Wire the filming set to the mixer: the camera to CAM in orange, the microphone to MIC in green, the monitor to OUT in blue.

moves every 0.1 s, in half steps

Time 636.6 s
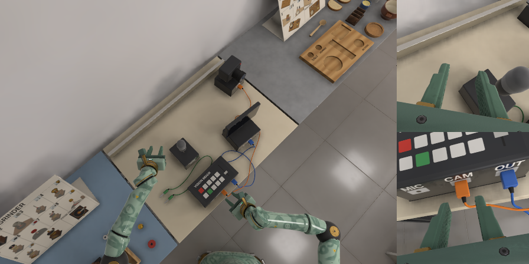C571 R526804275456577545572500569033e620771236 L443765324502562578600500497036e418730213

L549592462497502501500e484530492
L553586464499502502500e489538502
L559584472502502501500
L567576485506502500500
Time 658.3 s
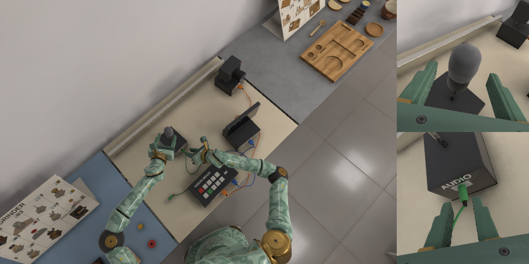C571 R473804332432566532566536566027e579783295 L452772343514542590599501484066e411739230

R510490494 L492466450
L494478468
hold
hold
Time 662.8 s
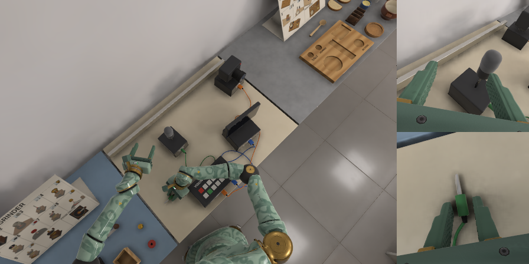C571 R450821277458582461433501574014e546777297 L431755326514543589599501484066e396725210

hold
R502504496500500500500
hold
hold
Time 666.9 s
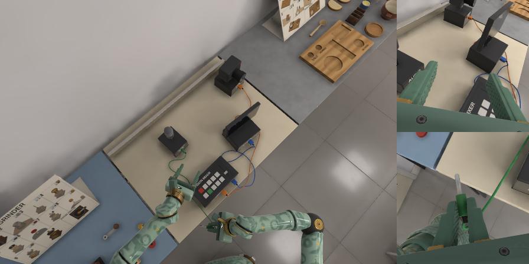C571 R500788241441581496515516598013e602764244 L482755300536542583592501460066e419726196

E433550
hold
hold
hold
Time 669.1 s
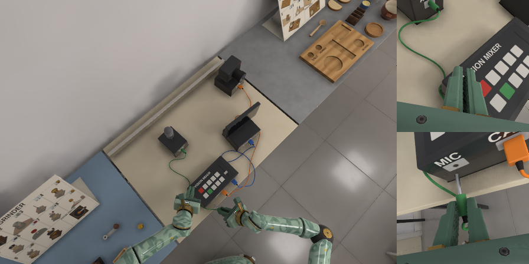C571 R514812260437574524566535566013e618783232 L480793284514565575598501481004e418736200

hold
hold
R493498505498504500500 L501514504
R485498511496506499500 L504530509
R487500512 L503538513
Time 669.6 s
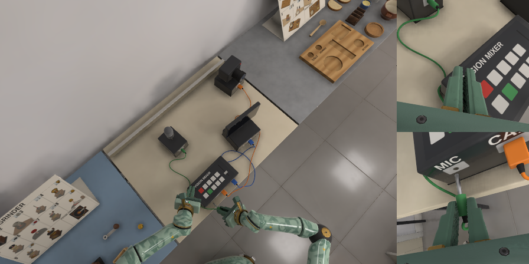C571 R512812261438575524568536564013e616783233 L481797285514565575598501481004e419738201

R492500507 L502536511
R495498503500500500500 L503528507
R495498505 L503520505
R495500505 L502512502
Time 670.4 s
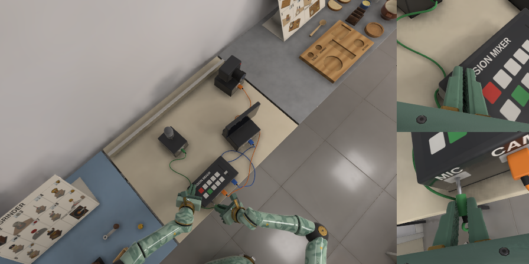C571 R510812263438575524568536563013e614783234 L481803288514564576598501481004e421743203

hold
R492498507 L498508498
R484498515 L498510498
R482498518
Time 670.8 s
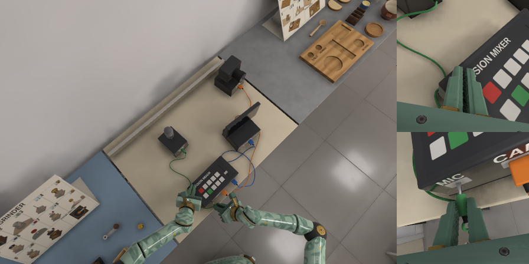C571 R508812265439575523568536563013e612783235 L481803288514564576598501481004e420743203

R480498518
R479498520
R476498523
hold
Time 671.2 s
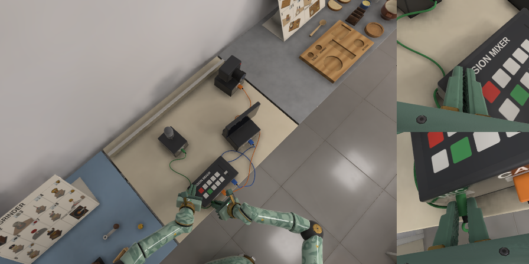C571 R506812268439576522568536563013e608783237 L482803287514564576598501481004e421743203

hold
R495498505
R500498500
R501498496
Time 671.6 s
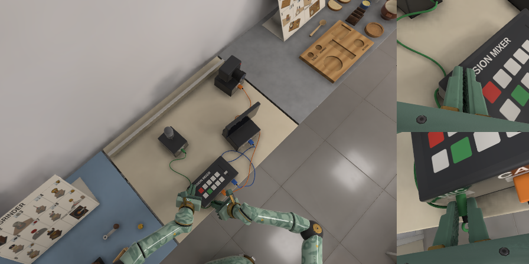C571 R506812268439575523568536563013e608783237 L481803288514564576598501481004e420743203

R503498495
hold
hold
R501498496500500500514 L498504498
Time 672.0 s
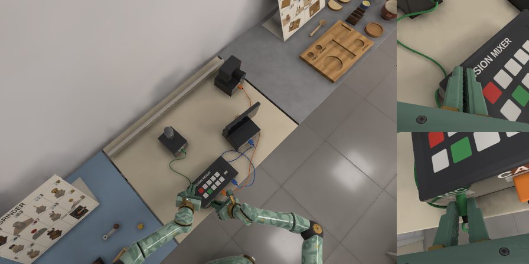C571 R506812268438575524568536563013e609783236 L481803288514564576598501481004e420743203

R498496498 L499494496
R505488495 L497470485
R516478491 L495444476
R536456485 L496434472
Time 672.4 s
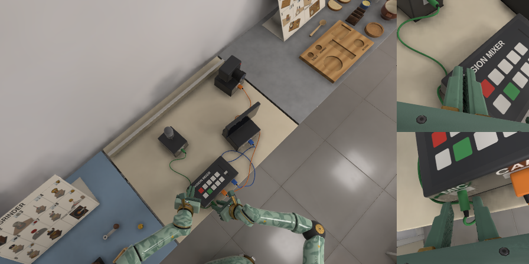C571 R508809266438575524568536563027e610782236 L480795284514564575598500481004e419739201

R554434479 L496432472
R561426475 L496434472e491450475
R557430476e531478490 L495438474e492452474
R534458485e530472492 L498462483
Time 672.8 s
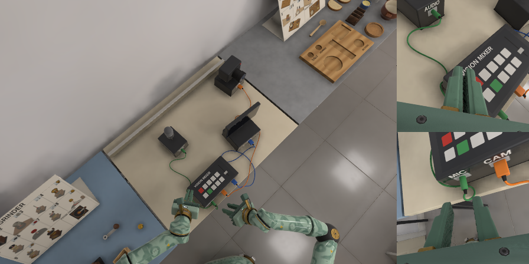C571 R520794261438575524568536563027e621776234 L479782279514564575598501481004e416728195

R511488494 L499488494
hold
hold
hold
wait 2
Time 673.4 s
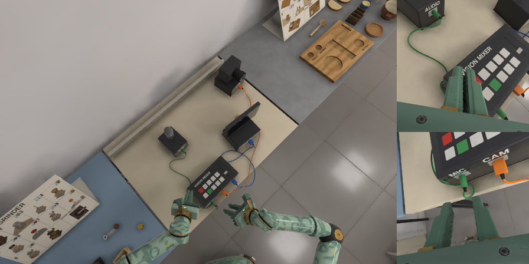C571 R521793261438575524568536563027e623772234 L479781278514565575598501481004e416727194

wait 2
L500498500500500500540
L500498500500500500540
L500498498500500500536
L500500498
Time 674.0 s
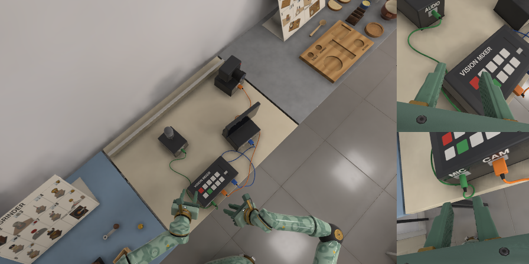C571 R521793261438575524568536563027e623772234 L479781279514565575598501481045e416727194

hold
hold
hold
hold
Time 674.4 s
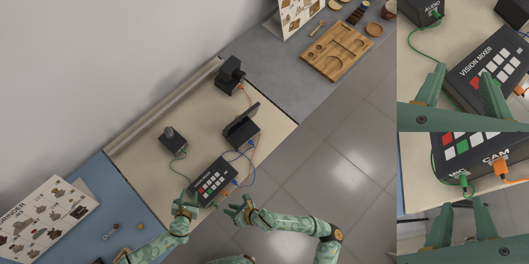C571 R521793261438575524568536563027e623772234 L479781278514565575598501481045e416727194

hold
hold
hold
hold
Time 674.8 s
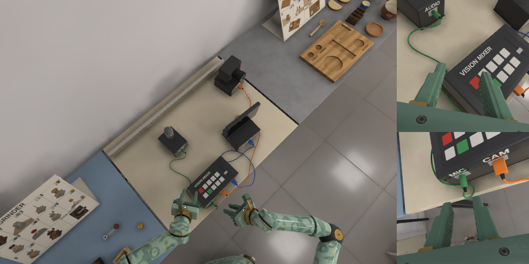C571 R521793261438575524568536563027e623772234 L479781278514565575598501481045e416727194

done
